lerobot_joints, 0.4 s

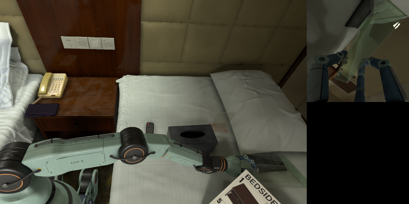R joints 81 80 43 29 -25 -23, 40 -925 664, -9 -98 -17, 21 -18 96, 27, tips 0 -36 146, 6 13 141, -5 14 141. Torso joints 17. Base. Camera -297 -386 1444, 70 -9 -71, -6 -100 7
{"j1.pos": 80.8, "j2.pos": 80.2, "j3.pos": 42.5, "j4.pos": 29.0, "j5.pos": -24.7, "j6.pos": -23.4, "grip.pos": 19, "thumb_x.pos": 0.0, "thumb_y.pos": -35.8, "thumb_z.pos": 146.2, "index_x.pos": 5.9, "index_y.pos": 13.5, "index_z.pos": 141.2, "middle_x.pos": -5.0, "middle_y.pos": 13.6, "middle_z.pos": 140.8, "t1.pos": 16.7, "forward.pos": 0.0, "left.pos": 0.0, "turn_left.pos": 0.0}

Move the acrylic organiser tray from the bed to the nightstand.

{"j1.pos": 80.6, "j2.pos": 72.7, "j3.pos": 58.7, "j4.pos": 23.5, "j5.pos": -32.6, "j6.pos": -16.6, "grip.pos": 9, "thumb_x.pos": 0.0, "thumb_y.pos": -1.9, "thumb_z.pos": 131.1, "index_x.pos": -12.0, "index_y.pos": -6.9, "index_z.pos": 123.7, "middle_x.pos": 11.1, "middle_y.pos": -6.0, "middle_z.pos": 124.2, "t1.pos": 16.7, "forward.pos": -0.1, "left.pos": 0.0, "turn_left.pos": 0.0}
